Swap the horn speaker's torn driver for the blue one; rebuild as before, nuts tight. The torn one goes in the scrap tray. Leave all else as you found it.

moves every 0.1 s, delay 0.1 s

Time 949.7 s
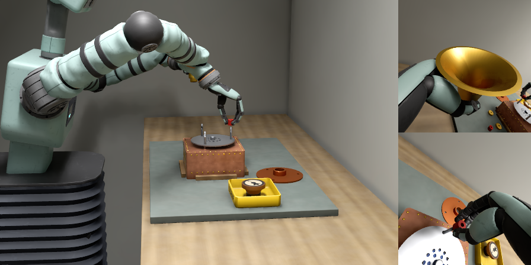C515 R521591640503600500597497475007t511529604i520549606m505549605e467524580 L493572744509531405400500490028t513481604i520441605m506440605e397585791

R498498499500500499500
hold
hold
R500499499
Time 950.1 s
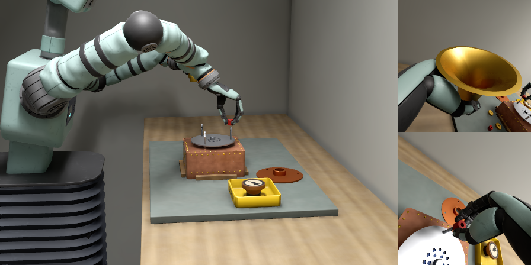C515 R520591640504600500597496475007t511529604i520548606m505549605e467524580 L493571744509531405400500490028t513481604i520441605m506440605e397585791

R500499500501500500500
hold
R499498499501500499500
R499500498
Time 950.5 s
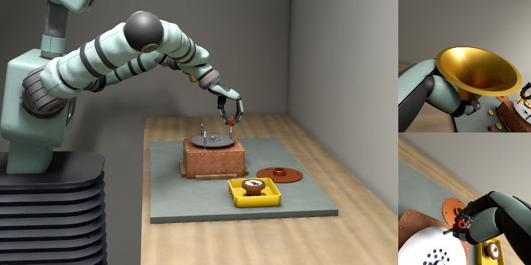C515 R521591640504600501597496475007t511529604i520548606m505549605e467524580 L493571744509531405400500490028t513481604i520441605m506440605e397585791

R499503498
R499504499
R499503499
R499503499
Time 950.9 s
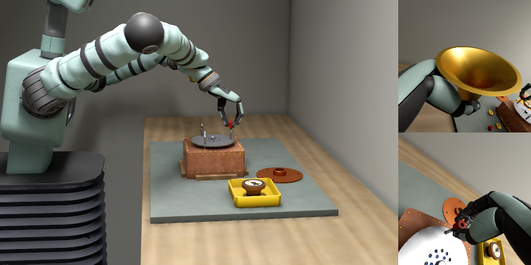C515 R521593640504600501597496475007t511529604i520548606m505549605e467525580 L493572744509531405400500490028t513481604i520441605m506440605e397585791

R499503499
R499503499t502511497
R499503499
hold
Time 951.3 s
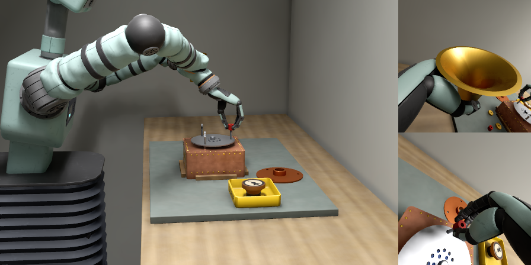C515 R521595640504600501597496475007t512529604i520548606m505549605e468526580 L493571744509531405400500490028t513481604i520441605m506440605e397585791

hold
R498499499
hold
hold
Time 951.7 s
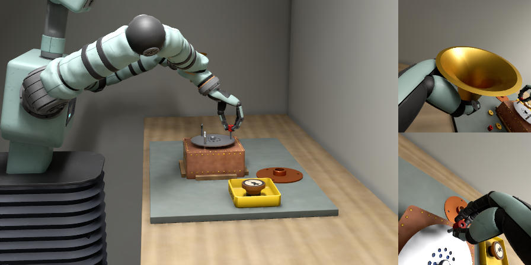C515 R521596640504600501597496475007t512529604i520549606m505549605e468526580 L493571744509531405400500490028t513481604i520441605m506440605e397585791

R499499499
R498500500501500501500
hold
R499500499t503510497i498493497
hold
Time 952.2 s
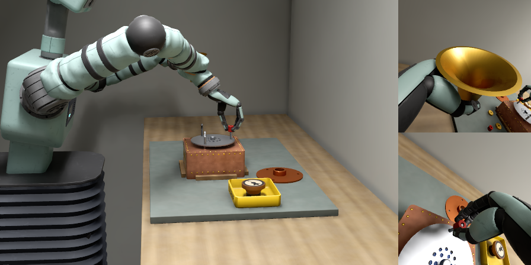C515 R521596640503600502597497474007t512529604i520549606m505549605e468527580 L493571744509531405400500490028t513481604i520441605m506440605e397585791

R499499499
R499499498
R500500498
Rm501496498
